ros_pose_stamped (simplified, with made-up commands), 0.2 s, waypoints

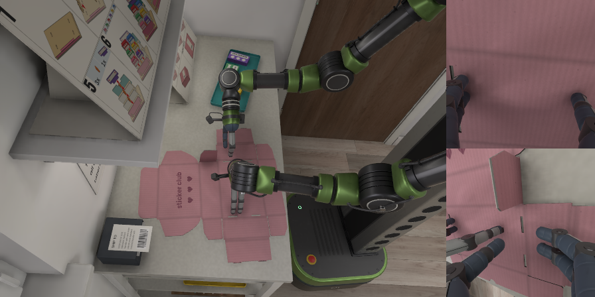R 573 -126 858, 1 42 -91, 1 -91 -42, 40, tips 0 -29 145, 12 28 147, -12 28 147. L 567 21 816, 0 1 -100, 0 -100 -1, 126, tips 0 75 145, 12 -74 147, -12 -73 147. Base. Camera 712 508 1823, -10 -55 -83, -99 8 7
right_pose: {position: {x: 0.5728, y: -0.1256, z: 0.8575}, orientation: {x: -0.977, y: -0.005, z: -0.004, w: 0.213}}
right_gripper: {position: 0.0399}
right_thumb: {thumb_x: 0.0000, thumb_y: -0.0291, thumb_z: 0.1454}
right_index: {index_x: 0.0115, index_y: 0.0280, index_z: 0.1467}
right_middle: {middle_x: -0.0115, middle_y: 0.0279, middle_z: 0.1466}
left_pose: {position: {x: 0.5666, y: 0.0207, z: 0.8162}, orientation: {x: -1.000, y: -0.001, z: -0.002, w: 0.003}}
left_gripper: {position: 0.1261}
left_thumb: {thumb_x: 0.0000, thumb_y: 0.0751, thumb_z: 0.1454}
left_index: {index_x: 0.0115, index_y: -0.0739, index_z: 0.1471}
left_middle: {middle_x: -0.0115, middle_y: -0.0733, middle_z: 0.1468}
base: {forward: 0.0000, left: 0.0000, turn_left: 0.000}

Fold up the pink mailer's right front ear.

right_pose: {position: {x: 0.5096, y: -0.1486, z: 0.8467}, orientation: {x: -0.982, y: -0.005, z: -0.003, w: 0.188}}
right_gripper: {position: 0.0396}
right_thumb: {thumb_x: 0.0000, thumb_y: -0.0294, thumb_z: 0.1456}
right_index: {index_x: 0.0115, index_y: 0.0278, index_z: 0.1468}
right_middle: {middle_x: -0.0115, middle_y: 0.0273, middle_z: 0.1466}
left_pose: {position: {x: 0.5652, y: 0.0218, z: 0.8044}, orientation: {x: -1.000, y: -0.002, z: 0.001, w: 0.000}}
left_gripper: {position: 0.1168}
left_thumb: {thumb_x: 0.0000, thumb_y: 0.0697, thumb_z: 0.1476}
left_index: {index_x: 0.0115, index_y: -0.0657, index_z: 0.1504}
left_middle: {middle_x: -0.0115, middle_y: -0.0634, middle_z: 0.1497}
